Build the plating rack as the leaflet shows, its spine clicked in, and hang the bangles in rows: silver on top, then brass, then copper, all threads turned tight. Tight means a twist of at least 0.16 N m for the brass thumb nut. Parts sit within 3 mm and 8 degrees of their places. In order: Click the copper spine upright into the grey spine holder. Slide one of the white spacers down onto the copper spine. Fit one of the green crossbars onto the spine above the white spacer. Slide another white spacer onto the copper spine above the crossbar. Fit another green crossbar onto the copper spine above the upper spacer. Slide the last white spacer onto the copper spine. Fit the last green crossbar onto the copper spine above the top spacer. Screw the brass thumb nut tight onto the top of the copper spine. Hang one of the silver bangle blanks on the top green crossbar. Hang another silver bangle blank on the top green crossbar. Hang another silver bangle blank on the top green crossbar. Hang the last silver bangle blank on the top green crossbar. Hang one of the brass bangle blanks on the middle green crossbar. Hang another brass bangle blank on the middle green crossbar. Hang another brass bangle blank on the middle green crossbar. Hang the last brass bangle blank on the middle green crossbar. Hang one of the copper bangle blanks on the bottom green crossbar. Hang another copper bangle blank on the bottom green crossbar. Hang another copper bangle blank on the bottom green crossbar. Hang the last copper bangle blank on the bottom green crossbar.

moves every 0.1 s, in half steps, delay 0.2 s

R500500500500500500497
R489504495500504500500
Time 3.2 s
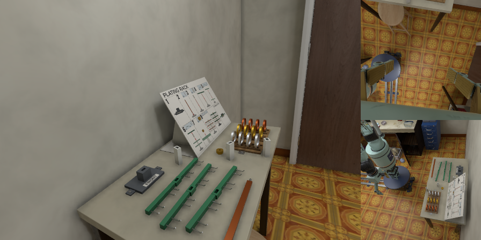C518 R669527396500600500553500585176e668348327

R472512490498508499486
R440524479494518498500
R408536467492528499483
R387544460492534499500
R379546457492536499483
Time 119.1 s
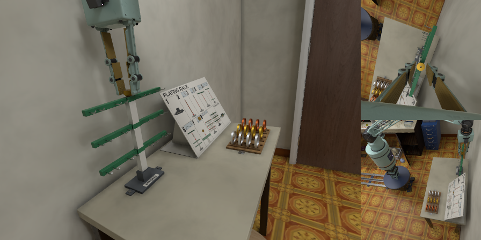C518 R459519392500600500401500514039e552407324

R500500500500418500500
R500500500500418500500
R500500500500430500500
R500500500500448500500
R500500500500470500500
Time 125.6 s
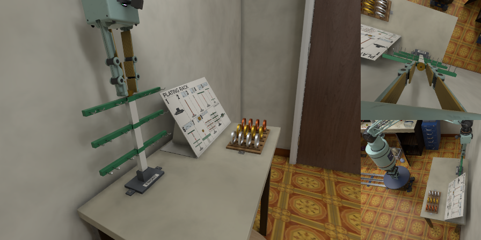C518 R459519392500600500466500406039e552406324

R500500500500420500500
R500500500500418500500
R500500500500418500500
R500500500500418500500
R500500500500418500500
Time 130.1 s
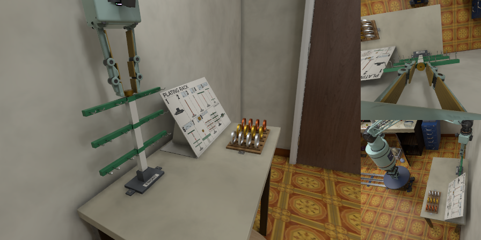C518 R459519392500600500426500432030e552407324

hold
R500500500500506500500
R500500500500520500500
R500500500500540500500
R500500500500560500500
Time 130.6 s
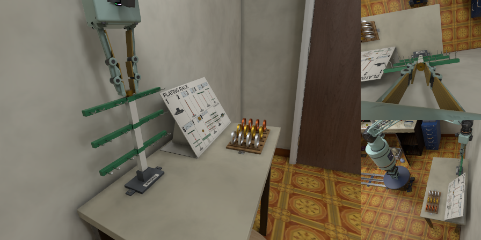C518 R459519392500600500422500437027e552407324

R500500500500576500500
R500500500500582500500
R500500500500582500500
R500500500500582500500
R500500500500582500500
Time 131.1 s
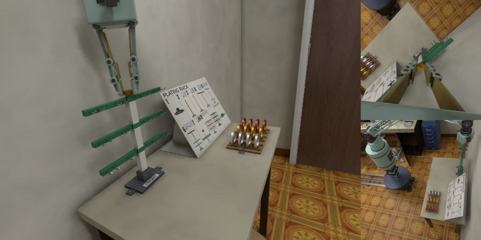C518 R459519392500600500400500500027e552406324

R500500500500582500500
R500500500500582500500
R499500502500582500500
R499500502500582500500
R500500500500582500500
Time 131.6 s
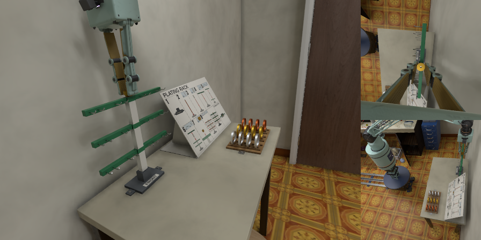C518 R459519392500600500429500570027e552407324

R500500500500580500500
R500500500500582500500
R499500502500582500500
R499500502500582500500
R499500502500582500500
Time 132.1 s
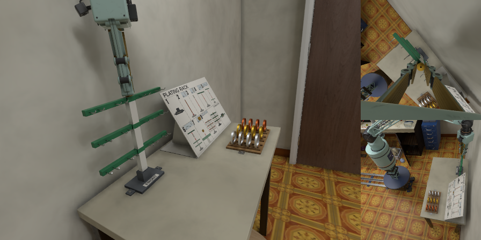C518 R459519392500600500498500600027e552406324

R500500500500582500500
R500500500500582500500
R499500502500582500500
R499500502500582500500
R499500502500582500500
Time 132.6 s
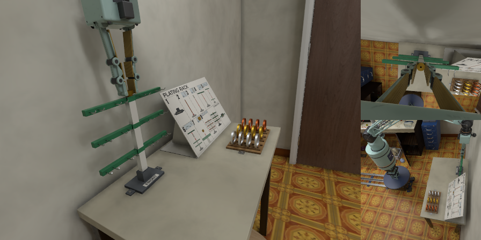C518 R459519392500600500568500573027e552407324

R500500500500582500500
R499500502500582500500
R499500502500582500500
R499500502500582500500
R500498500500582500500
